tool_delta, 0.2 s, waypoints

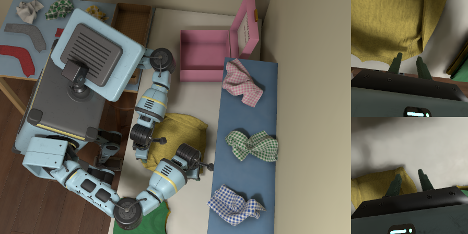R 85 1525 482, 24 97 -3, -14 0 -99, 45. L -145 1551 569, 1 100 -7, -15 -7 -99, 39. Base. Camera 2399, -1 90 44, 100 1 0

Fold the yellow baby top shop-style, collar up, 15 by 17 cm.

R500500500 L505518501497500500500 B500500500
